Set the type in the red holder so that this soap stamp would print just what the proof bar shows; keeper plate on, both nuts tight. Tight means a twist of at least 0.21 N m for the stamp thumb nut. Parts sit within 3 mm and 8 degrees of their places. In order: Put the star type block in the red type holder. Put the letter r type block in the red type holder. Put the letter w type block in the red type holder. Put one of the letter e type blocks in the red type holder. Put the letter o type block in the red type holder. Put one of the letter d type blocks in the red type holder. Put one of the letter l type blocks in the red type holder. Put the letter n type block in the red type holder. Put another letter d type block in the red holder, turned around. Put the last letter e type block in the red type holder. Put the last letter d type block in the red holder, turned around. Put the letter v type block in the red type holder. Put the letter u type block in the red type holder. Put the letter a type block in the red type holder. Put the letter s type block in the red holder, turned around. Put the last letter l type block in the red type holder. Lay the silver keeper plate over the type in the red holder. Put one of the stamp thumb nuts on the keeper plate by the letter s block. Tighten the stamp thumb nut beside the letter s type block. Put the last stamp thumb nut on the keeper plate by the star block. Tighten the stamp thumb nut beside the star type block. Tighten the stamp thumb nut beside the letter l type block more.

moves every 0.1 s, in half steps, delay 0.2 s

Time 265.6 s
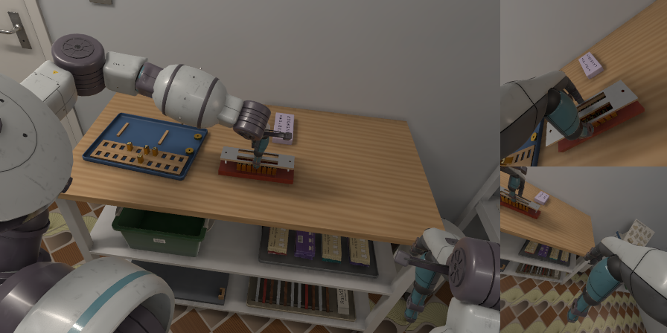C544 R588649333499600500543500590119t521487652i530630654m506630655e556672231 L518690461500600500488500401034t521479653i521405655m509445580e402609448

hold
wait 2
L500500500500498500500
L499502503
L501506502
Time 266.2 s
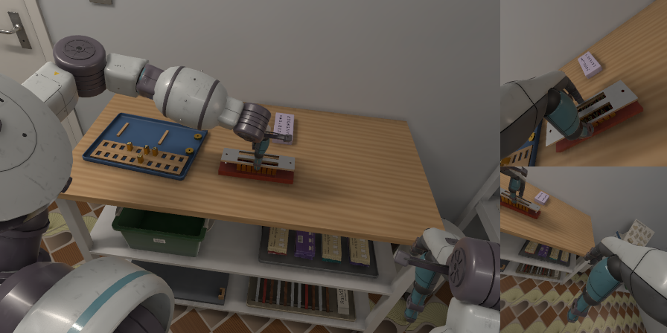C544 R588649333499600500543500590119t521487652i530630654m506630655e556672231 L518691461500600501488501401034t521479653i521405655m509445580e402610448

L501508502
L500510500
L500508500
L500508500
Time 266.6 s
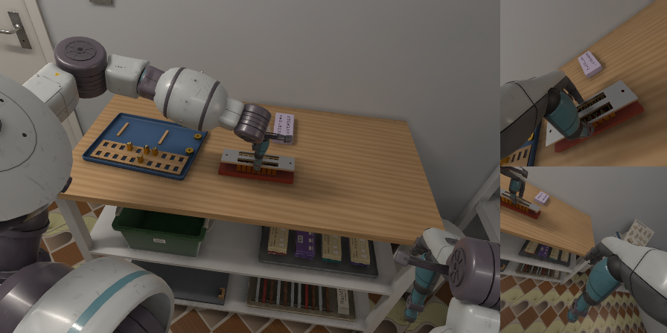C544 R588649333499600500543500590119t521487652i530630654m506630655e556672231 L518692462500600500489500401034t521479653i521405655m509445580e403611448

L500508500
L500508500
L500508500
L500508500
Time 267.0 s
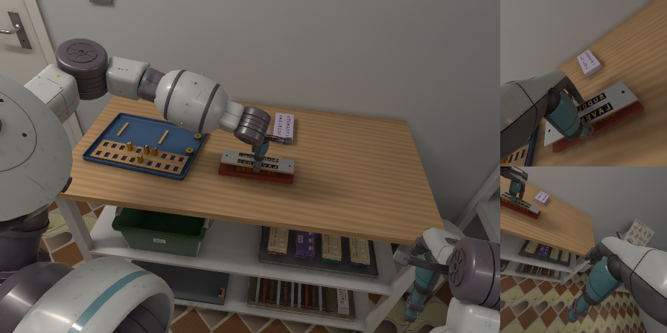C544 R588649333499600500543500590119t521487652i530630654m506630655e556672231 L518694462500600500489500401034t521479653i521405655m509445580e403612449

L499510498
L500498500
L500498500
hold
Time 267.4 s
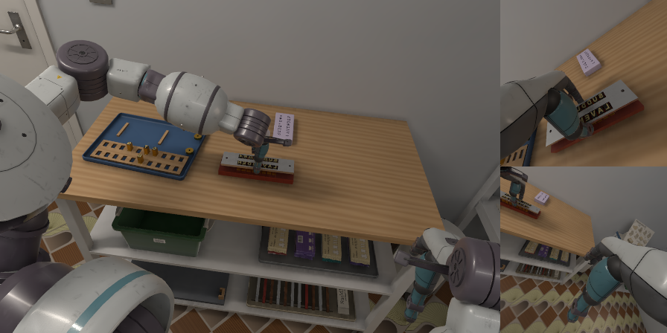C544 R588649333499600500543500590119t521487652i530630654m506630655e556672231 L518696462500600501489501401033t521479653i521405655m509445580e403613449

hold
hold
hold
hold
L502500499
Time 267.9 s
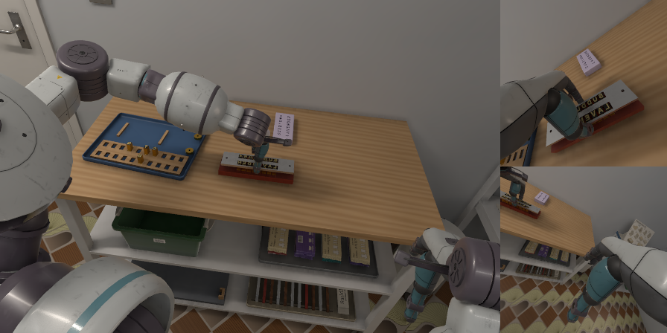C544 R588649333499600500543500590119t521487652i530630654m506630655e556672231 L518695462500600501489501401033t521479653i521405655m509445580e403613449

hold
L501502502
hold
L496502501
L496502499
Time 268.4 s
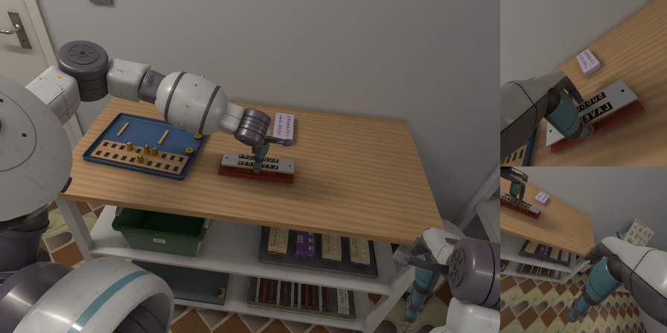C544 R588649333499600500543500590119t521487652i530630654m506630655e556672231 L518696462500600501489501401034t521479653i521405655m509445580e403613449

L497500497
L501500496
L503498497
L504500499
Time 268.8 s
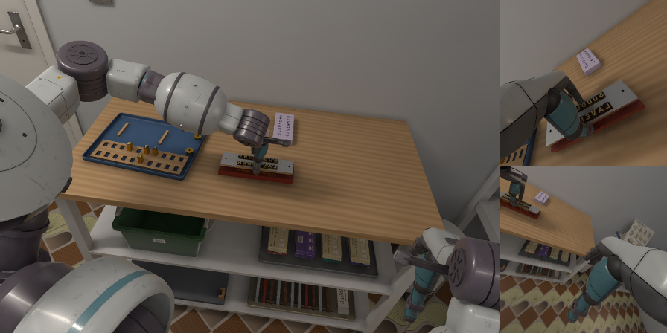C544 R588649333499600500543500590119t521487652i530630654m506630655e556672231 L518696462500600500489500401033t521479653i521405655m509445580e402614449

L503502503
hold
L501502504
L499502503
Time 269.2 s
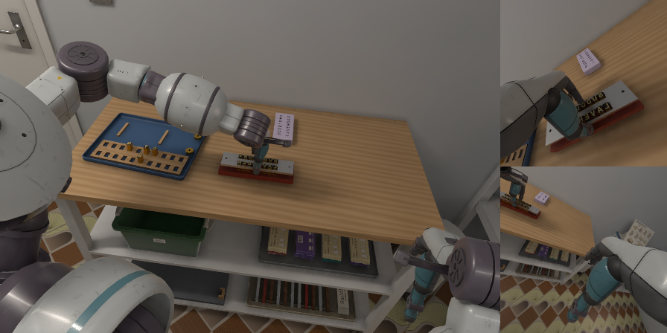C544 R588649333499600500543500590119t521487652i530630654m506630655e556672231 L518696462500600500489500401033t521479653i521405655m509445580e403614449

L500502500
hold
L501500497
hold
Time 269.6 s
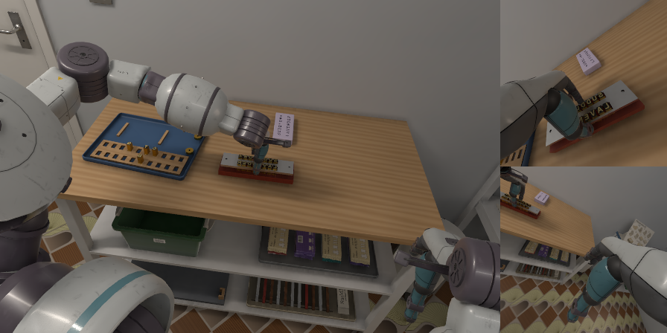C544 R588649333499600500543500590119t521487652i530630654m506630655e556672231 L518697462500600500489500401034t521479653i521405655m509445580e403614449

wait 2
L500500500t501488498i501512498
Lt501500500i500501500
Lt500501500i500499500
hold
Lt500501500i500499500
Lt500503500i500497500m500501504
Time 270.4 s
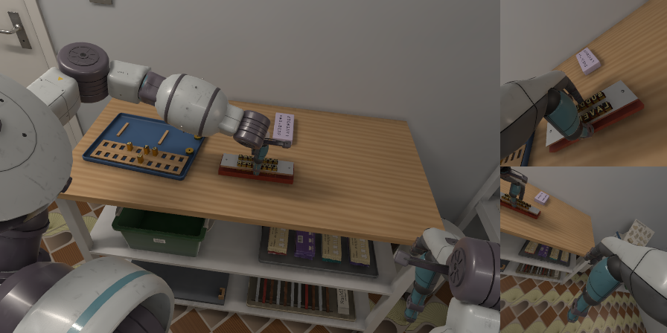C544 R588649333499600500543500590119t521487652i530630654m506630655e556672231 L518697462500600500489500401036t521481653i521403655m509445580e403615449

Lt500505500i500495500m500500507
Lm500501509
Li500498500m500500508
Lm500500506
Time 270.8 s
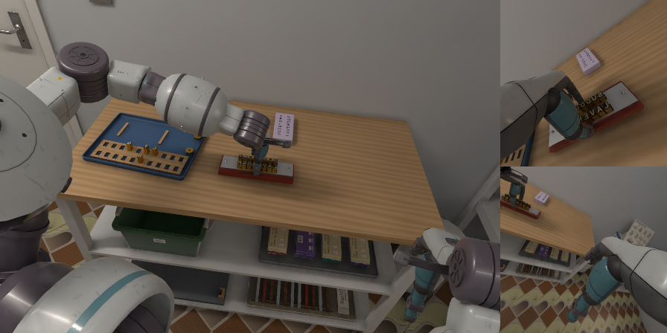C544 R588649333499600500543500590119t521487652i530630654m506630655e556672231 L518697462500600501489501401039t521483653i521401655m509446583e403615449

L500496500
L500490500
L500480500m500500501
L500474500
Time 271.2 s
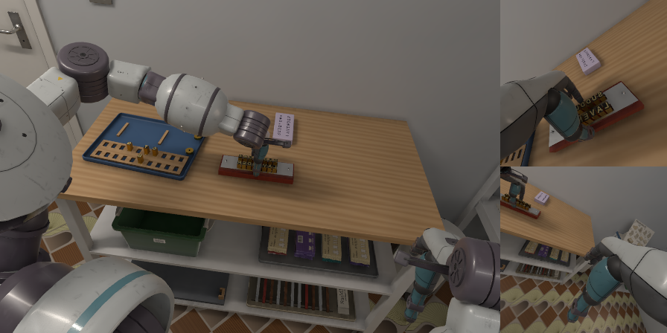C544 R588649333499600500543500590119t521487652i530630654m506630655e556672231 L518697462500600500489501401043t521485653i521399655m509446592e403615449

L498466501
L493462505
L476466517e470474504
L453476534500502500500e451480511
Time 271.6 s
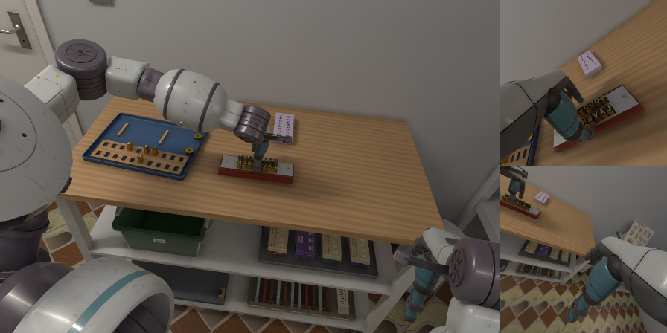C544 R588649333499600500543500590119t521487652i530630654m506630655e556672231 L518692462500600501489501401043t521486653i521399655m509446593e402612449

L432484547e428484517
L419496554500502500500e415496517
L417494559502504499500e410494515
L414500558502504499500e411500512
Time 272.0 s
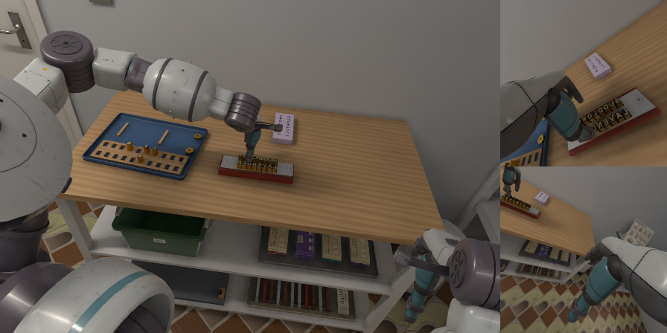C544 R588649333499600500543500590119t521487652i530630654m506630655e556673231 L510687468500600501488501401043t521486653i521399655m509446593e393609451

L414500558502504499500e408502509
L414500558e413502505
L413502560502504499500e410504502
L415502560502504499500e413506499
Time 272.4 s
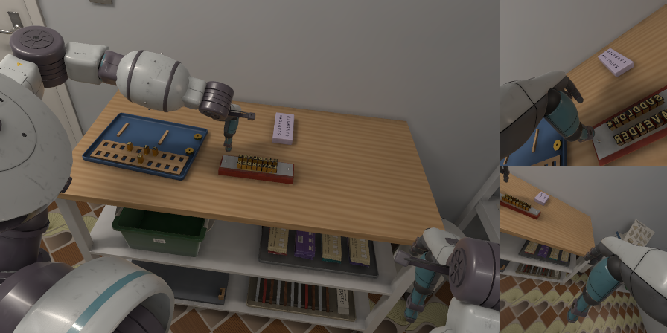C544 R588649333499600500543500590119t521487652i530630654m506630655e556672231 L493686480501600502485502401043t521486653i521399655m509446593e374608454

L414508558e414508496
L416514557502502499500e420512494
L429522551502502499500e432514494
L447536536e456520496
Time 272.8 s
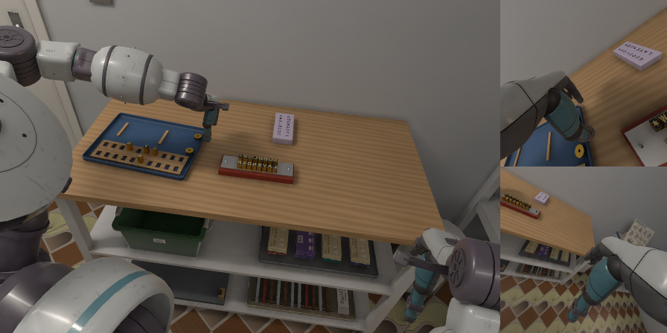C544 R588649333499600500543500590119t521487652i530630654m506630655e556673231 L475687492501600503483503401043t521486653i521399655m509446593e356609454

L471536521500502500500
L491532510
L499520503
L500510500
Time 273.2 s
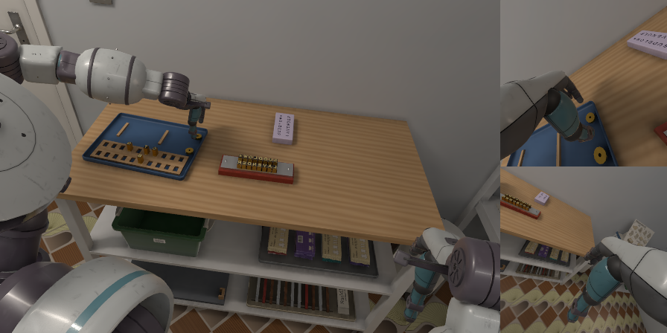C544 R588649333499600500543500590119t521487652i530630654m506630655e556672231 L464693500501600504482504402043t521486653i521399655m509446593e346613453

hold
hold
hold
L500502500t500496500i500504500
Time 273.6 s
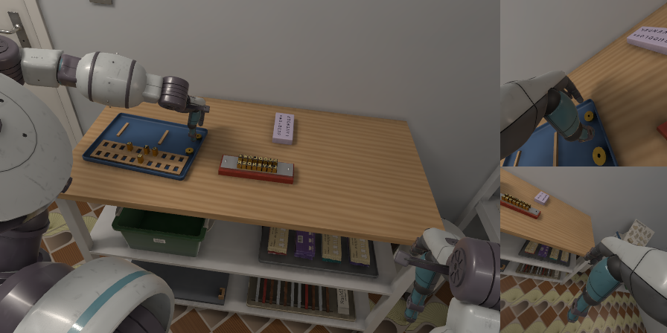C544 R588649333499600500543500590119t521487652i530630654m506630655e556672231 L463695500501600504481504402043t521486653i521399655m509446593e346614453

L500506500t500493500i500507500
L500508500t501490500i501510500
L500510500t500489500i501510500
L501510502t500498500i500503500
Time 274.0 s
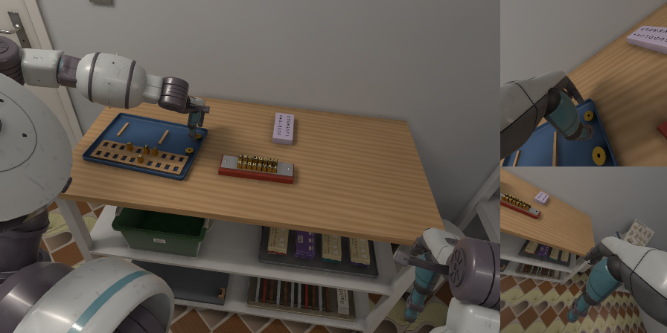C544 R588649333499600500543500590119t521487652i530630654m506630655e556672231 L463696500501600504481504402036t521481653i521404655m509446593e346615453

L501510502t500491498i501510498m500500497
L500510500t500501500i500502500m499500500
L500510500t500497500i500502500
L500510500t500495500i500504500m500500501
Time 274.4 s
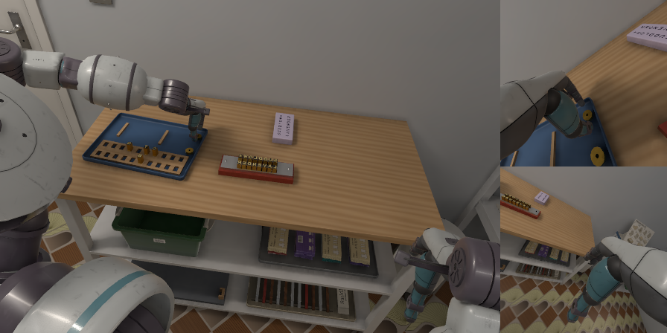C544 R588649333499600500543500590119t521487652i530630654m506630655e556672231 L463698501501600504481504402022t521472653i522414654m509446591e346616453

L500510500t500500501i500500501m500500501
L500510500t500498500i500502500e504498501
L500510500t500502500i500497500
L500510500
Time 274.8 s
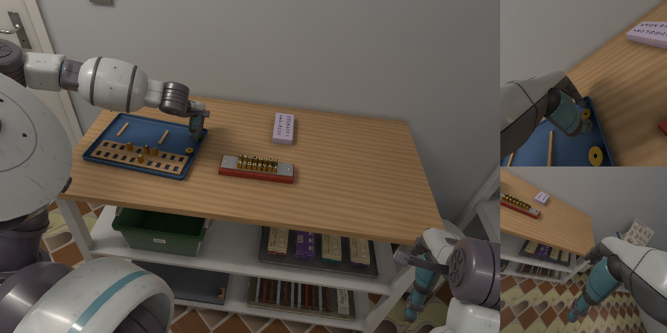C544 R588649333499600500543500590119t521487652i530630654m506630655e556672231 L463700500501600504481504402019t521470653i523415655m508446592e346617454

L500510500t500501500
L500508500
L500500500
hold
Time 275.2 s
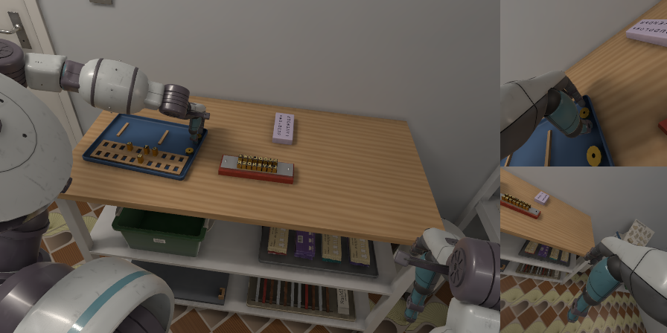C544 R588649333499600500543500590119t521487652i530630654m506630655e556672231 L463702500501600504481504402021t521471653i523413654m508446593e347617454

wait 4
L500502500t500498500
Lt500495500i500504500
hold
L498504501t500495500
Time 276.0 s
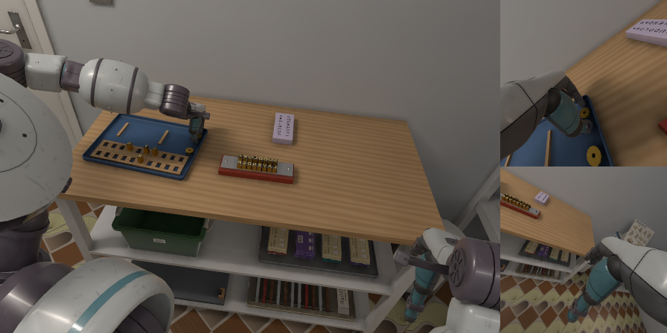C544 R588649333499600500543500590119t521487652i530630654m506630655e556672231 L463702500501600504481504402021t521471653i523413654m508446593e347617454

Lt500495500i500504500
Lt500495500
Lt500494499i500504500
Lt500493499i501504500
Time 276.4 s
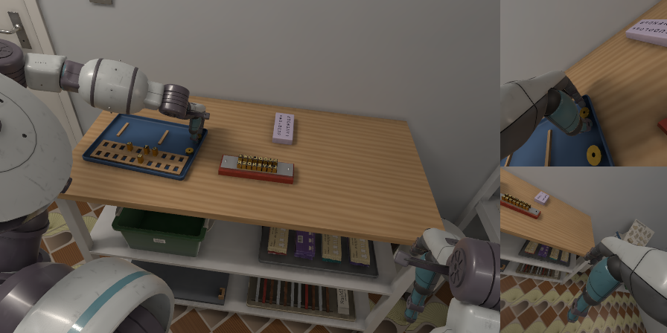C544 R588649333499600500543500590119t521487652i530630654m506630655e556672231 L463702500501600504481504402016t521468654i523417655m508446593e346617454

Li501504500
Lt500498500i500499500
Lt500496499i500504499m500500499
Lt501491498i501508498m500500496
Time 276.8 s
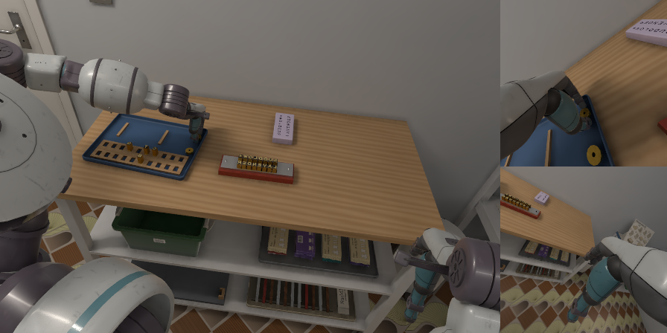C544 R588649333499600500543500590119t521487652i530630654m506630655e556672231 L463702500501600503481504402011t522465654i524420655m508446593e346617454

Lt501488497i502512497
Lt501488497i501510497m500500496
Lt501487496i501510497m500500496
Lt501487497m500500496
